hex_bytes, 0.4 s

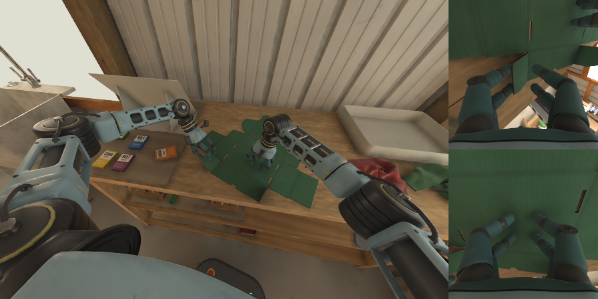R 148 526 398, -11 99 7, 82 13 -56, 25, tips 18 -21 131, 19 20 131, -19 21 131, -19 -21 131. L -70 498 416, 45 84 -30, 69 -54 -48, 27, tips 19 21 131, 19 -22 131, -19 -22 131, -19 21 131. Base. Head 22 48. Camera 1397, 0 74 67, 100 0 0

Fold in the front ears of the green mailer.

800800800800800800B268008008008008047F3800800800800800800806A30856800800800C4F800800800800800800800800800800800800800800800800800
